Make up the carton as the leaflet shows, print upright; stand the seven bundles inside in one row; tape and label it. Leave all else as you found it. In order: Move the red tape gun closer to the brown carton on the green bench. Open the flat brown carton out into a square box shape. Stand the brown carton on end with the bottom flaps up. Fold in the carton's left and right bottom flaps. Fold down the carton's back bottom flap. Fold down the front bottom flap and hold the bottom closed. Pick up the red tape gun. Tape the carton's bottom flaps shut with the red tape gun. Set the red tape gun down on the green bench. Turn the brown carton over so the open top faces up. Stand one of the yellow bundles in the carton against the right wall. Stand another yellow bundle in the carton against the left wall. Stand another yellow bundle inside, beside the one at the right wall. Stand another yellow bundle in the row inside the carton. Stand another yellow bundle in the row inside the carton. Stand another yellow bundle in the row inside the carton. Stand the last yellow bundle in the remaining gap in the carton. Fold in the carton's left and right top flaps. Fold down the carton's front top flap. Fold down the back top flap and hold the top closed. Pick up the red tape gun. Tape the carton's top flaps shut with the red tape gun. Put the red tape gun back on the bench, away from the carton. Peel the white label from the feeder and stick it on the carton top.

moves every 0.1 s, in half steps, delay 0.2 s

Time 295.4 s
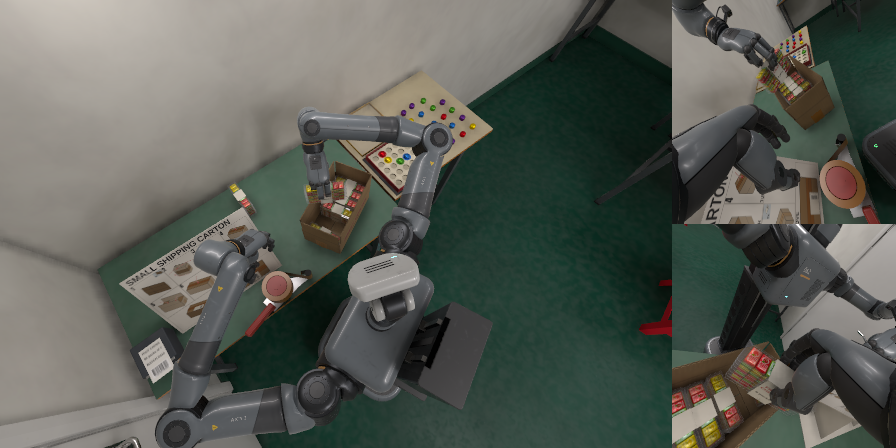C567 R485721375501600500516500401032t517524623i526572624m506572625r487542557e563681388 L439722319496600492455491411043t517483623i526423625m506423624r487460567e414694217

R502500492
hold
hold
hold
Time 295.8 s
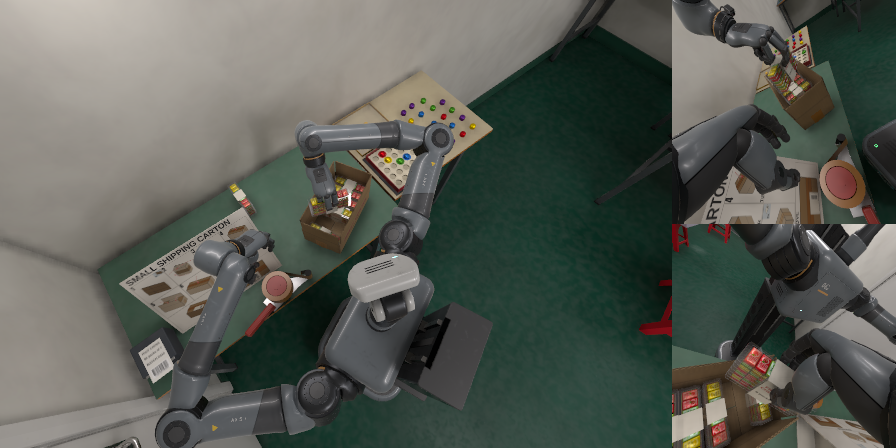C567 R488722368500600500531500405032t517524623i526572624m506572625r487542557e563681388 L439722319496600492455491411043t517483623i526423625m506423624r487460567e414694217

hold
R501498496
hold
hold
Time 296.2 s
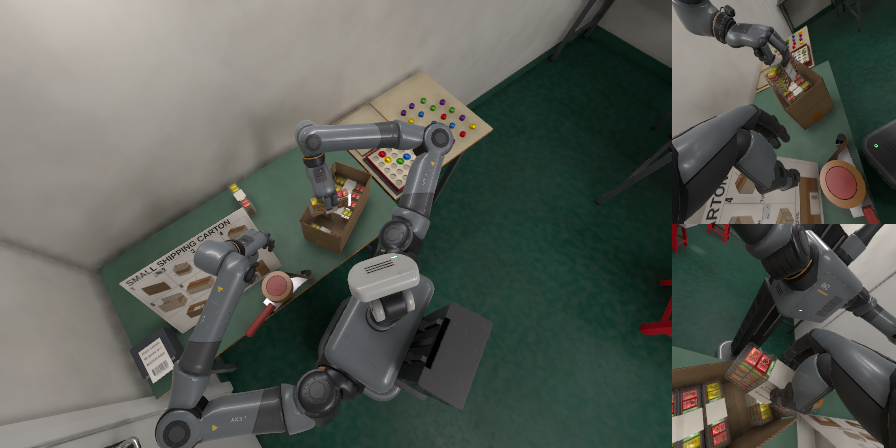C567 R488722368500600500531500405032t517524623i526572624m506572625r487542557e563681388 L439722319496600492455491411043t517483623i526423625m506423624r487460567e414694217

hold
R492526498500504500500
R485554495501508498500e492508506
R489572496e492508506
R496580499500502500500
